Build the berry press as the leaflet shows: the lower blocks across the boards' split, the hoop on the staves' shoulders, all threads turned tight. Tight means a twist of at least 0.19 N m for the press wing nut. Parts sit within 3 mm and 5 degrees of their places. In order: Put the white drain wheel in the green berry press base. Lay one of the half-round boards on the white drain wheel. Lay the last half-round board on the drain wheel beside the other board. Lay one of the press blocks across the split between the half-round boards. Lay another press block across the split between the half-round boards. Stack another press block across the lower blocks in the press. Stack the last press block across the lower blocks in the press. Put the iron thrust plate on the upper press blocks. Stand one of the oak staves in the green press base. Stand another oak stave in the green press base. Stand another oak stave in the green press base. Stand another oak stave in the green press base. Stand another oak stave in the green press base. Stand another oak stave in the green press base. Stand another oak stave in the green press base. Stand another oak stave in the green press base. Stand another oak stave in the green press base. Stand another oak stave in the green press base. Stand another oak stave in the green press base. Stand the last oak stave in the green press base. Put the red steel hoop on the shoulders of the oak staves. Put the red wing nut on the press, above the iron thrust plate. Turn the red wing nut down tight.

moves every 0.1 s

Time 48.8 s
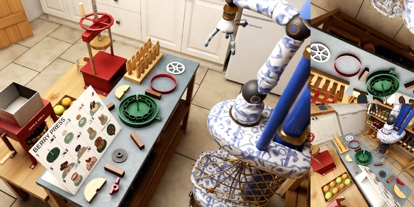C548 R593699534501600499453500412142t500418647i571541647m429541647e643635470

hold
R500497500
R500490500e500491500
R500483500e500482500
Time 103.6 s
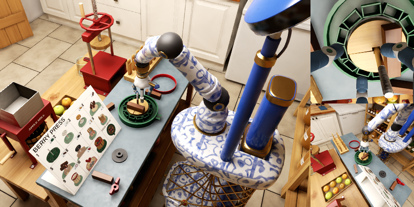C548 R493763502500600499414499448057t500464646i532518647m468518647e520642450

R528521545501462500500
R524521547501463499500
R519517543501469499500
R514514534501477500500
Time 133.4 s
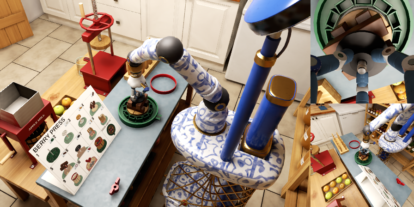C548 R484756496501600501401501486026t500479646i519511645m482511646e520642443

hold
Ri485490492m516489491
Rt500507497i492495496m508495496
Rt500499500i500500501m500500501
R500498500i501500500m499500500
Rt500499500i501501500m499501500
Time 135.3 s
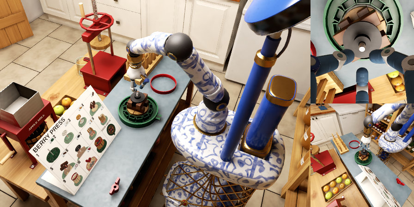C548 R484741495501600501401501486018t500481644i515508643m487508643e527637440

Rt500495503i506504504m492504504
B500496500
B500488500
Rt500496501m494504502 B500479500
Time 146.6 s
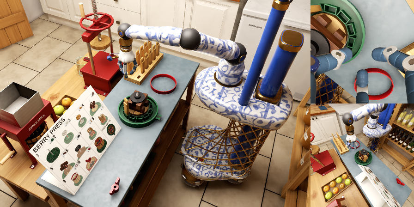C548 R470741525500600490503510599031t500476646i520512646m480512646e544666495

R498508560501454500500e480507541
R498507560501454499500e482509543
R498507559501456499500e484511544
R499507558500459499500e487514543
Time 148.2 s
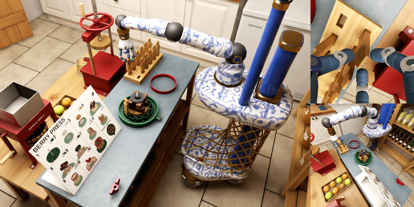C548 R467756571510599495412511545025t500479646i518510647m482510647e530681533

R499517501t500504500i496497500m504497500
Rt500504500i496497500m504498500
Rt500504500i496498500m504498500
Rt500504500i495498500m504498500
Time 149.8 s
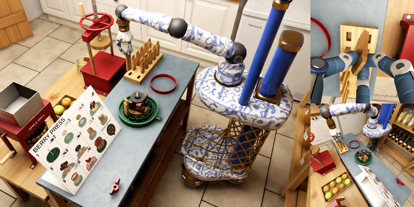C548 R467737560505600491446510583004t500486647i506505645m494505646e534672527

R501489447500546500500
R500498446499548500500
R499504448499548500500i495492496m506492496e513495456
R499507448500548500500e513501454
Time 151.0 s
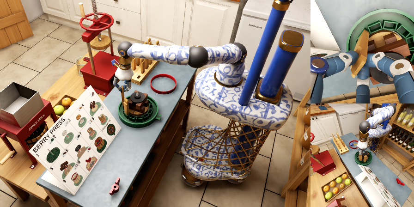C548 R467746495490600498597510520004t500485647i506505646m494505646e551675476

R500509490500510500500
R500505495499504500500
hold
hold
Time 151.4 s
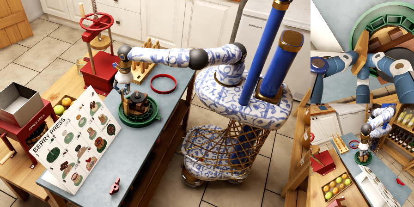C548 R467748493490600498599510514004t500485647i506505646m494505646e552677475

R500499500500500500500
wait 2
R502501502
R504502503
R504502502
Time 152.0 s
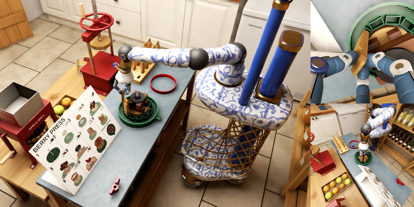C548 R468749494491600498599510514004t500485647i506505646m494505646e552676474

R502503500
R501505500
R500505501
R500505501
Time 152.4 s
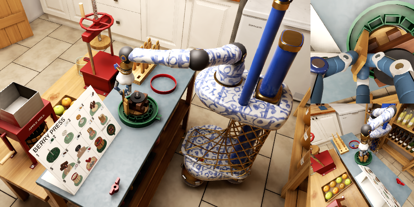C548 R469751494490600498599510514004t500485647i506505646m494505646e552677474

R500504500
hold
hold
R501505500t500509496i492494495m507494495
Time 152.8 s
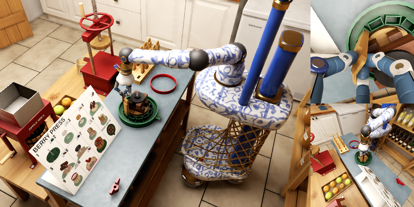C548 R468752494490600498599510514004t500485647i506505646m494505646e552677474

R501511499t500504499i497497498m503497498
R501512499t500499500i501500500m499500500
R500509500i501501500m499501500
R500504500t500499500i502501500m499501500
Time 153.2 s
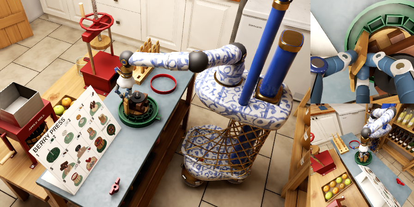C548 R469756493491600498599510514007t500484647i507506646m493506646e552679473

R500501500t500498500i502501500m498501500
Rt500496500i504502500m497502500
Rt500493499i509504500m490505500
Rt500496499m491504500
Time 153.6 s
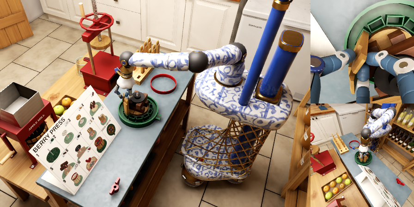C548 R469757493491600498599510514015t500480647i511508646m490508646e552679473

R500491501t500500499m494502500e501500499
R500475501500498500500t500498500i506503501m494502501
R502461504501490500500t500498500
R504454512501478500500m496502500
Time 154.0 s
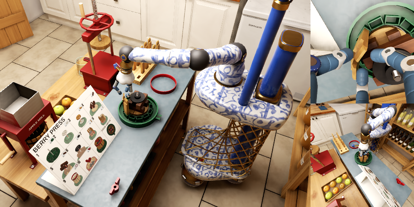C548 R469747494490600498597510520028t500477647i519511646m481511647e553675474

R507459526500467499500
R510473541500461499500e497475525
R513487552501456499500e494480527
R514499556502453499500e491484530
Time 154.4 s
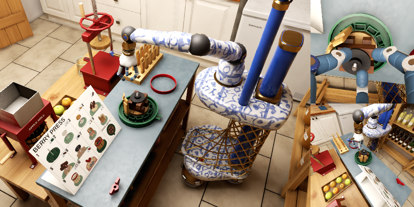C548 R473734510493599493571510570031t500476646i520512647m479512646e552663484

R514506557501452499500e488488534
R513509556501451499500e487492535
R512510555501450499500e486495535
R512512554501450499500e487498535
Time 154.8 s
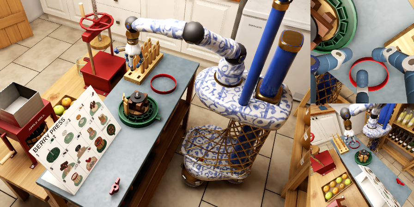C548 R478738535499600490504510599032t500476646i520512647m479512646e547659500

R512513554501451499500e488501535
R513512556501452499500e489502536
R514512555501455499500e491503535
R514512553501459499500e493504532
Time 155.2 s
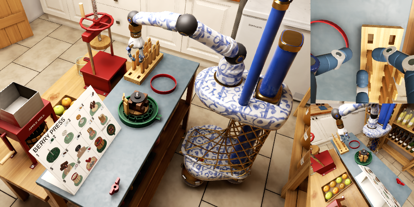C548 R484743560506600492437510577032t500476646i520512647m479512646e542660516

R512512544501467499500e494505526
R509514532501476500500
R506512519501485500500
R503506507500493500500
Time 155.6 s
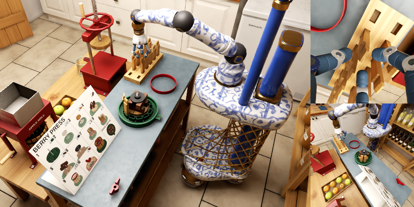C548 R488749574508600495413510548032t500476646i520512647m479512646e539662525

R501501501500498500500
hold
hold
R498512501t500505500i496497500m504498500
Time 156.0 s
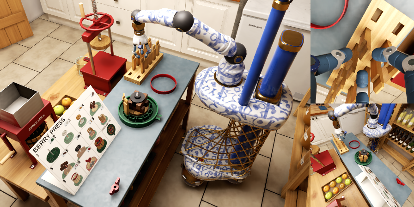C548 R488749575508600495412510546032t500476646i520512647m479512646e539662525

R497524502500499499500
R497524502t500505500i495497500m504498500
R499517501t500505500i495497500m504498500
R501507500t500505500i495497500m504498500
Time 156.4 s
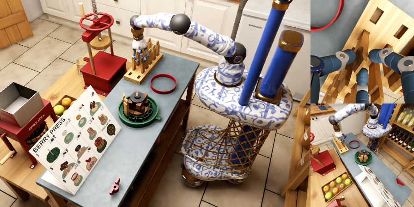C548 R487759575510599495412511546021t500482647i515509647m483510646e536667527

Rt500505500i495497500m504497500
Rt500505500i495497500m504497500
Rt500503500i497498500m504497500
Rt500501499i498498498m501499499
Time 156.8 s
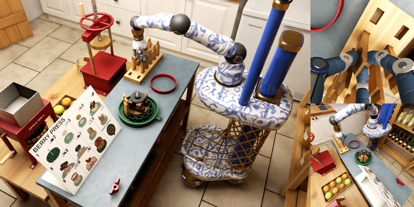C548 R487759575509599495412510546012t500486647i511507648m487508647e537667527

Rt500505497i494496496m505497497
Rt500508496i491494494m508495495
R500499500t500510495i490493494m509494494
R500495500i493493495m506494496
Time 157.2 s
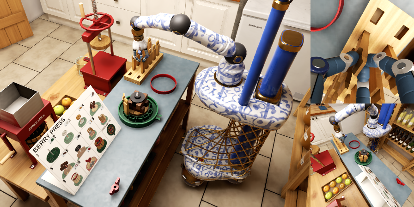C548 R487759575509599495412510546006t500487646i507506645m492506644e537667527

R500481500500497500500i496493497m503495498
R500467498500492500500e508487497
R498457492500476500500i496492497m502494498e512481494
R496454484500459499500e515477492
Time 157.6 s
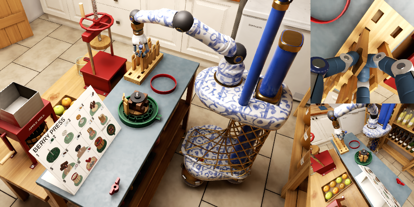C548 R486746574509600497405510529005t500487646i506506645m492506644e540661525

R493464472500452499500e515479487
R490480462500451499500i497492497e514484483
R488494458500451499500t500509496i493494495m506496496e511489482
R489502459500451500500e510491484
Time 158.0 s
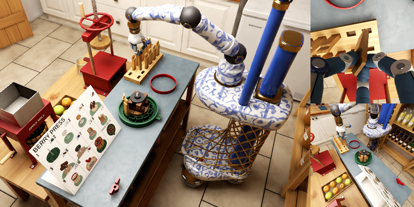C548 R483736559509599504411510456005t500486646i506506645m492506644e546653518

R490506460500451500500e509492486
R490507459500450499500e508494488
R490507460500451499500e508494490
R491506461500451500500e508494492
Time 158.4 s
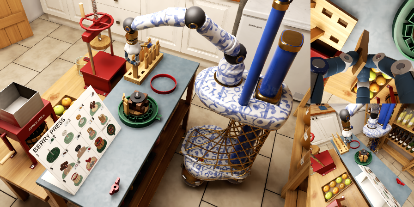C548 R479739541504600509465510407005t500486646i506506645m493506644e550650513

R491505460500451500500m504495497e507495493
R490504459500450500500e505496494
R489504458500450500500
R488505458500451500500
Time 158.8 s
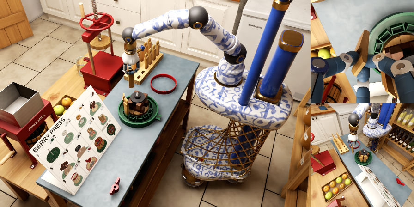C548 R474741523496600509539510408005t500486646i506506645m493506644e552649510

R487506457500452500500
R487509458500456500500
R490512468500466500500
R493513480500476500500
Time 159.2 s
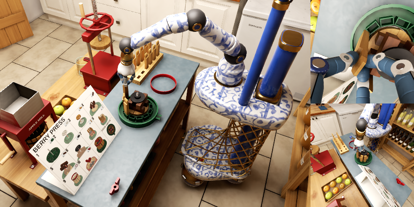C548 R469745506492600505586509451005t500486646i506506645m492506644e549652510

R497510490500487501500
R499505495500494501500
hold
hold
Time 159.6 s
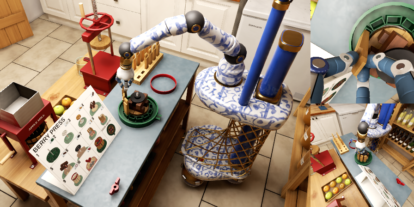C548 R468748503491599504592510463005t500486646i506506645m492506644e548653509

hold
hold
R501500500
R503500500e502499497
R504501499e502499496
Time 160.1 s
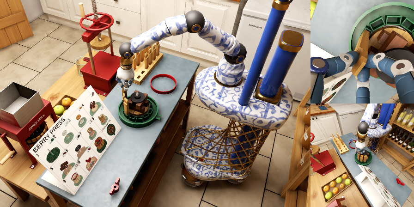C548 R469748503491599504592510462005t500486646i506506645m492506644e549653509

R502503499
R501505500
R500506501
R500505500
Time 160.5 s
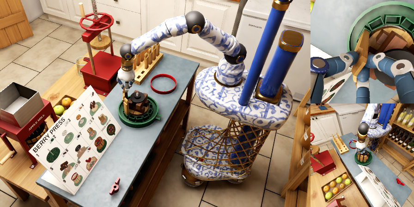C548 R469750502491599504592510462005t500486646i506506645m492506644e548653508

R500503500
hold
hold
R500505500t500507497i495495497m504496498
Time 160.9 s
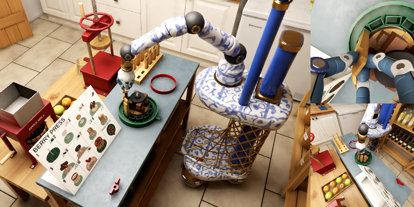C548 R469751502491599504592510462005t500486646i506506645m492506644e548653508

R500511500t500503499i498498499m502499499
R501512500t500499500i501500500m499500500
R501509500t500499500i501501500m499501500
Rt500498500i502501500m498501500
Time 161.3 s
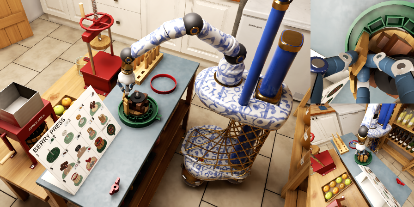C548 R470756502491599504592510462008t500485647i507507645m492507644e547655508

Rt500498500i502501500m498501500
R500500500t500495499i506503500m495502500
Ri509503500m493503501
Rt500497500i508503501m494502502
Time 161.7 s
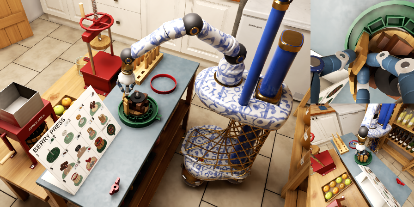C548 R469756502491599504592510462017t500480646i511509645m488509644e547655508

R500493501t500498500i507502501m494502502
R500476501500503500500t500496500i506502501m494502501
R501460504499513500500t500497500
R501450511499530500500
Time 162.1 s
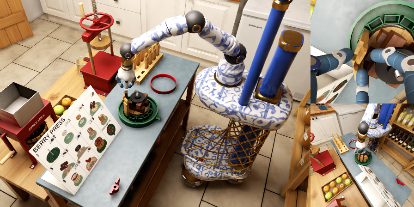C548 R470746503491600504588510454029t500477646i519511646m481511646e550652509

R502453522500543500500e509492496
R503468534500549500500e504496499
R503483543499551500500e498501504
R503495547499550500500
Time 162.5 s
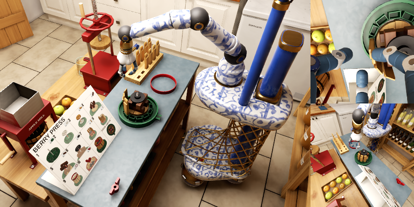C548 R471732517496600509537510408031t500476646i520512646m480512646e552649509

R504503546500550500500
R504507545500550500500
R504509544500550500500
R503511543500550500500e485515511
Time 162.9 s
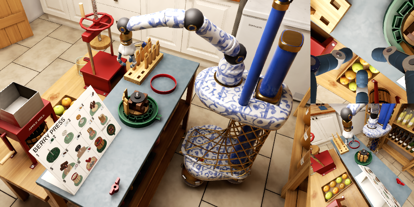C548 R472734537503600509463509408031t500476646i520512646m479512646e547653514

R503512543500550500500e484518512
R502512544500550500500e484519517
R502512546500550501500e484519521
R502512547500549501500e485520525
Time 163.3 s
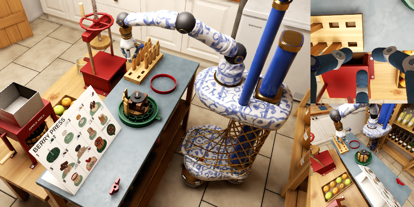C548 R473740556509600504409510460031t500476646i520512646m479512646e540662521

R501511548500548501500e486522529
R501512549500547501500e488523533
R501514544500542501500e491522532
R501516533500532501500e493519524
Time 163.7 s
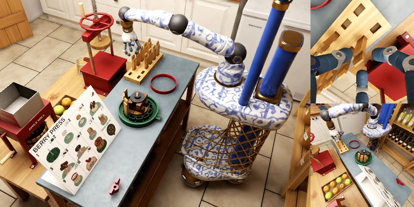C548 R473745577510599497405510528031t500476646i520512646m479512646e534672535

R500515521500521501500
R500508508500509501500
R500502502
hold
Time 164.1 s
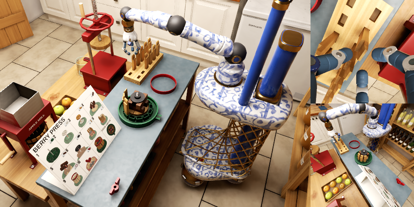C548 R473749582509600495412510546031t500476646i520512646m479512646e533675539

hold
R500512501500500499500t500504500i497498500m503499500
R500523502t500505500m503498500
R500524502t500505500i496498500m503498500
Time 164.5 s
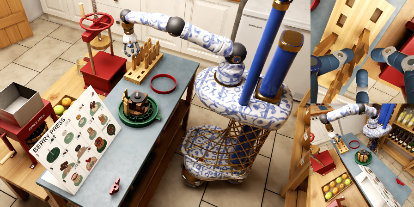C548 R472755583509599495412511546026t500479647i518511646m481511646e532678540

R501517500t500505500i496498500m503498500
R501508500t500505500i496498500m503498500
Rt500505500i496498500m503498500
Rt500505500i496498500m504498500
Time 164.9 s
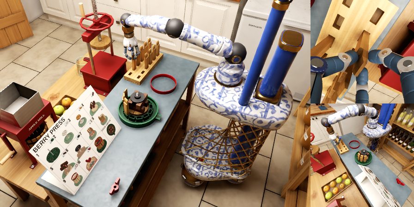C548 R473759583509599495412511546017t500485647i514509646m484509646e532680540

Rt500505500i496498500
Rt500499500i498499500m500501500
Rt500503498i497497498m503497498
Rt500507496i493495495m507495495
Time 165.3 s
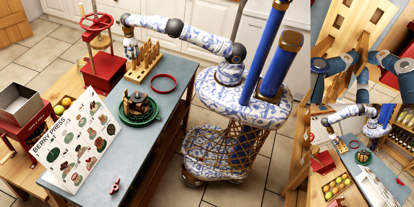C548 R473759583509599495412510546014t500486647i512508647m486509646e532680539

R500498500t500510495i491493494m510493494
R500495500m508494496
R500482500500498500500m506495497
R500468498500493500500
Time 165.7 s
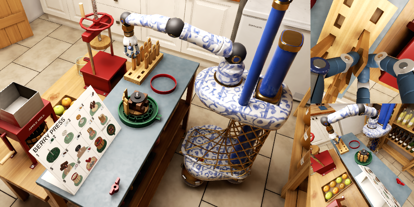C548 R473756583509599495411510545006t500487646i507507644m492507644e532678540

R500456491500478500500
R501450481500463499500
R501460467500455499500e510473475
R500474457500452499500e512474466
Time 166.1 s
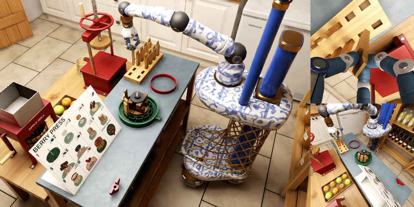C548 R473737575510600500401510497006t500487646i507507644m492507644e537667533

R500488452500452499500e513476466
R500498451500451499500e515478468
R500506453500452500500e514482473
R500511454500452500500e514485477
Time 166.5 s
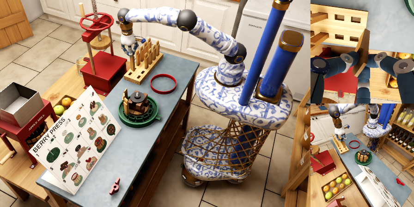C548 R473735554507600507429509431006t500487646i507507644m492507644e543657519

R500512453500451499500e513487480
R500510453501451499500e512488483
R500509451500452499500e513489485
R501509450500452500500e512491487
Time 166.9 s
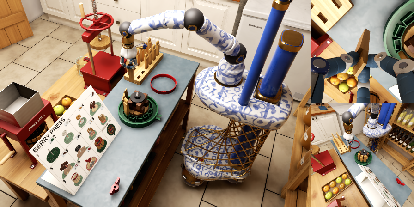C548 R473740533501600510495510401006t500487646i507507644m492507643e549652512

R501510451500455500500e510493488
R501511453500460500500
R501513466500470500500
R500513479500480500500
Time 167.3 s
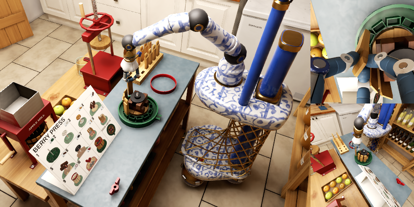C548 R474745514495600509552510415006t500487646i507507644m492507643e552650507

R500509489500489500500
R500504495500495500500
R500501499
hold
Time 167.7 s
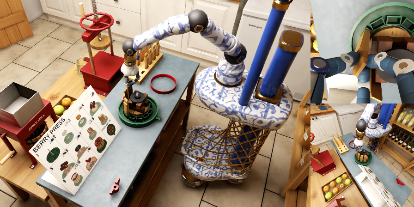C548 R474748510494600508561510421006t500487646i507507644m492507643e551650507

R500500501
hold
hold
R500500498m503494498
R500501496
